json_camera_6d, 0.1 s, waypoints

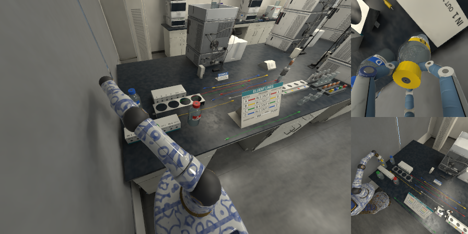R -367 -58 833, -4 47 88, -83 47 -29, 45, tips 0 -33 145, 24 14 145, -27 15 145. Base. Camera 797, 0 -66 -75
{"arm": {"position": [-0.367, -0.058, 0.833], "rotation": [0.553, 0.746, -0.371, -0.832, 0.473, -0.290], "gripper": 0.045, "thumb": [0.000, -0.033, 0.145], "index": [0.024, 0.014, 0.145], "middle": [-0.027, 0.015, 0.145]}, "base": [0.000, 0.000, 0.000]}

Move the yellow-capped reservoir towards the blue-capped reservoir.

{"arm": {"position": [-0.366, -0.060, 0.829], "rotation": [0.551, 0.751, -0.365, -0.833, 0.466, -0.299], "gripper": 0.030, "thumb": [-0.001, -0.004, 0.132], "index": [-0.002, -0.003, 0.128], "middle": [0.007, -0.011, 0.120]}, "base": [0.000, 0.000, 0.000]}
